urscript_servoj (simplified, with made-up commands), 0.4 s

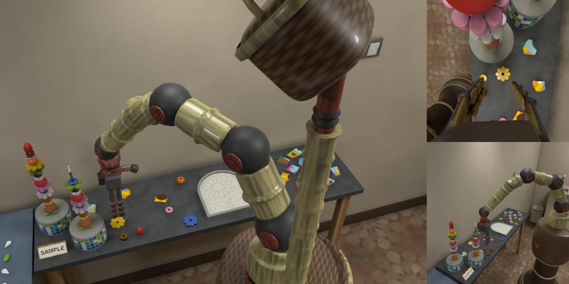R joints 18 30 40 70 4 39 -58, 648 -189 863, 4 3 -100, 60 -80 0, 67. Torso joints 265. Base. Camera -21 705 2047, 24 -73 -64, -95 -30 -1
servoj([0.3170, 0.5151, 0.6923, 1.2286, 0.0715, 0.6748, -1.0145])
rq_move(126)
set_torso([0.265])
set_base([0.000, 0.000, 0.0000])

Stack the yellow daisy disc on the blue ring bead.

servoj([0.3118, 0.6613, 0.6745, 1.1236, 0.0170, 0.6698, -1.2309])
set_base([0.000, 0.000, 0.0002])
